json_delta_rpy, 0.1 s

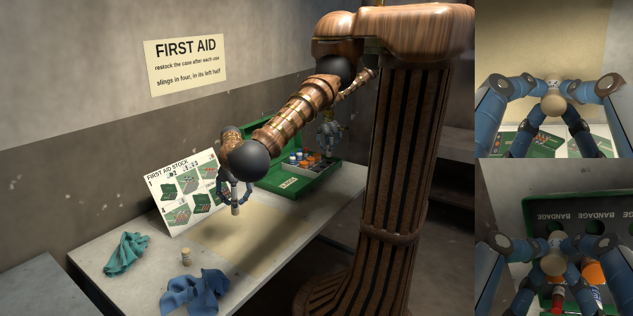R 360 -507 938, -2 -14 -99, 82 56 -10, 27, tips 0 -22 178, 23 1 178, 0 25 178, -24 1 178. L 423 364 990, 0 0 -100, -61 79 0, 28, tips 0 23 178, 23 0 178, 0 -24 178, -24 0 178. Base. Camera -291 1266 1678, 56 -73 -40, -81 -59 -5

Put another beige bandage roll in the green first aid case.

{"right": {"position": {"x": -0.4, "y": -4.9, "z": -9.1}, "rotation": {"roll": 0.2, "pitch": 0.1, "yaw": 0.0}, "grip": 0.07}, "left": {"grip": 0.07}}
